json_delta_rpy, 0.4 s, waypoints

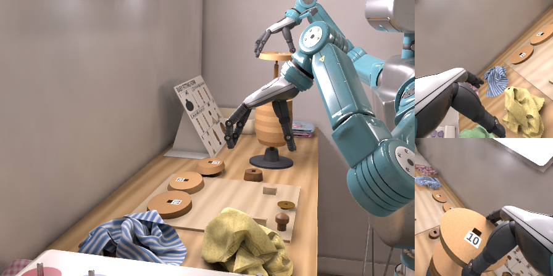R 458 -490 1171, -2 20 -98, 94 35 5, 96, tips 15 -16 121, 21 112 121, 5 109 125. L 409 319 1052, 0 0 -100, -100 0 0, 96, tips 15 12 123, 21 -106 124, 4 -106 125. Base. Camera 313 1260 1289, 21 -95 -24, -98 -22 2

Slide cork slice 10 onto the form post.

{"right": {"position": {"x": 0.0, "y": 0.0, "z": -7.4}, "thumb": {"thumb_x": -0.1, "thumb_y": 20.9, "thumb_z": 4.0}, "index": {"index_x": -1.1, "index_y": -17.8, "index_z": 5.2}, "middle": {"middle_x": 1.0, "middle_y": -9.9, "middle_z": 1.7}}, "left": {"position": {"x": 0.0, "y": 0.1, "z": 0.0}}}
